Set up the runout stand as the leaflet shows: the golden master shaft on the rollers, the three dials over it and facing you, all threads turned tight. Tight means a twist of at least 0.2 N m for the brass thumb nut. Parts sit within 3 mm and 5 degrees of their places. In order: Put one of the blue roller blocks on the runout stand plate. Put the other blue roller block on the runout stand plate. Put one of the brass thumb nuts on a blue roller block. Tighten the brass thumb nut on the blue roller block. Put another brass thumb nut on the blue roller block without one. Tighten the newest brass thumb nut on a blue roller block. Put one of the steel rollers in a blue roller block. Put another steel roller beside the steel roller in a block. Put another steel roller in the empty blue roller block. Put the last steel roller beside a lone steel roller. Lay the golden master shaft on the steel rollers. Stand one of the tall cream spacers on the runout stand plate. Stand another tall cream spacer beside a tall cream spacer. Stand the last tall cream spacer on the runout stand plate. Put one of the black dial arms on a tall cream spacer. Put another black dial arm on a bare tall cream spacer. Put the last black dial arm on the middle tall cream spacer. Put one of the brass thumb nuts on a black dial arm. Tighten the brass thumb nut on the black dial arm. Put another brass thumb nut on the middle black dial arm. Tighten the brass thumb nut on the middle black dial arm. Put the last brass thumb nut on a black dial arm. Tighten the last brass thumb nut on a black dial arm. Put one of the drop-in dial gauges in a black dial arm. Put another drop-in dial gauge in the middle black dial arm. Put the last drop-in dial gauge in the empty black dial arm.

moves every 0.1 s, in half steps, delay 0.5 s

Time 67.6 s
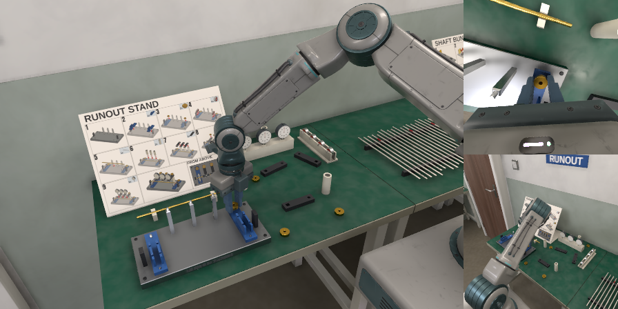C532 R490656426500600500573500568024e561544424

R500502500499620501500
R500502500499622501500
R500500500500622500500
R500500500500620500500
R500500500500620500500
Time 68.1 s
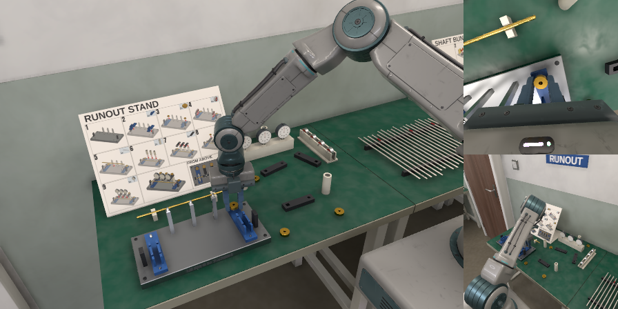C532 R490656426500600500600500506024e558541419

R500500500499620501500
R499500499499620501500
R499500499499622501500
R500500497499622501500
R500500497499620501500
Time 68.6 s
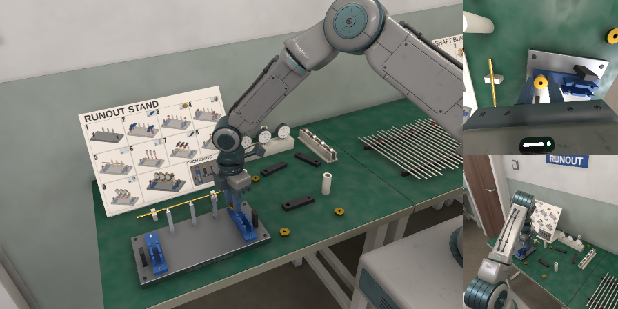C532 R490656426500600500538500408024e550535408

R499500496497620500500
R499500496497620500500
R499500496499620501500
R499500496499620501500
R496500496499620501500
